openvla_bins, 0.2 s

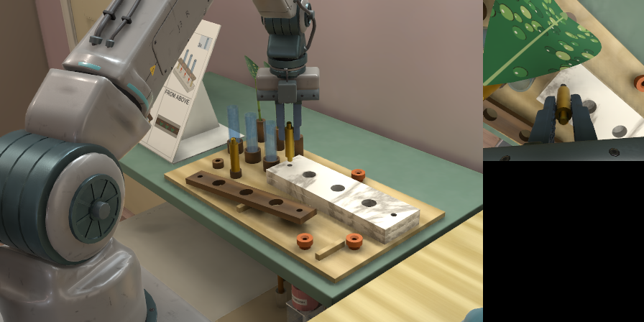R 88 -53 1229, 6 89 46, 99 0 -12, 16. Camera 624, -7 -89 -45

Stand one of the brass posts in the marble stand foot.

128 132 130 130 129 127 0
